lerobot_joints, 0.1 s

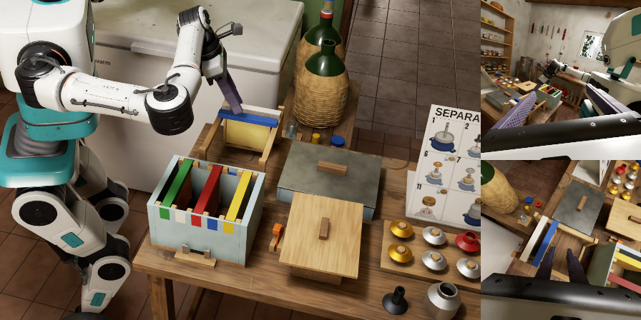R joints 94 35 -83 113 -108 96 84, 500 -137 995, 41 -7 -91, -15 -99 1, 29. L joints 28 62 6 103 -30 86 -27, 360 232 1215, -4 -100 -7, -92 1 40, 128. Torso joints 345. Base. Camera 278 -1282 1822, 15 74 -66, 98 -17 3
{"right_j1.pos": 94.2, "right_j2.pos": 35.4, "right_j3.pos": -83.2, "right_j4.pos": 112.9, "right_j5.pos": -108.0, "right_j6.pos": 95.8, "right_j7.pos": 83.9, "right_grip.pos": 23, "left_j1.pos": 27.5, "left_j2.pos": 62.1, "left_j3.pos": 6.4, "left_j4.pos": 102.9, "left_j5.pos": -29.6, "left_j6.pos": 86.1, "left_j7.pos": -27.1, "left_grip.pos": 100, "t1.pos": 344.7, "forward.pos": 0.0, "left.pos": 0.0, "turn_left.pos": 0.0}

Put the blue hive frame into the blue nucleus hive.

{"right_j1.pos": 94.3, "right_j2.pos": 28.1, "right_j3.pos": -84.2, "right_j4.pos": 105.5, "right_j5.pos": -109.4, "right_j6.pos": 98.6, "right_j7.pos": 92.3, "right_grip.pos": 25, "left_j1.pos": 27.5, "left_j2.pos": 62.1, "left_j3.pos": 6.4, "left_j4.pos": 103.0, "left_j5.pos": -29.5, "left_j6.pos": 86.1, "left_j7.pos": -27.1, "left_grip.pos": 100, "t1.pos": 344.7, "forward.pos": -0.3, "left.pos": 0.0, "turn_left.pos": 0.0}
